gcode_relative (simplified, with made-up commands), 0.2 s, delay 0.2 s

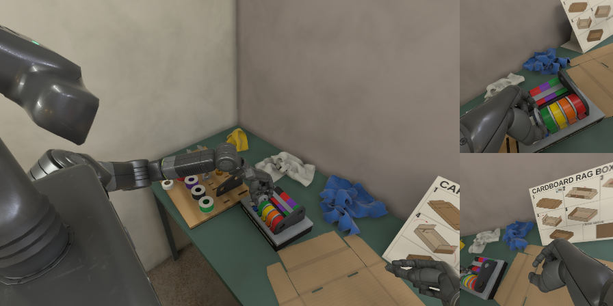R 520 -237 209, -5 78 -62, 95 -14 -26, 3, tips 15 33 124, 16 60 125, 6 44 74, -10 40 66, -21 39 60. L 504 161 106, -3 -26 -97, -99 14 0, 24, tips 15 -20 124, 15 -73 125, 6 -44 67, -9 -41 60, -21 -40 55. Base. Camera 71 -235 741, 48 64 -60, 79 -61 -3

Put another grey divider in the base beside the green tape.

T2 G91 G1 X-0.4 Y-0.2 Z-5.3 A0.0 B0.0 C0.0 S8.9
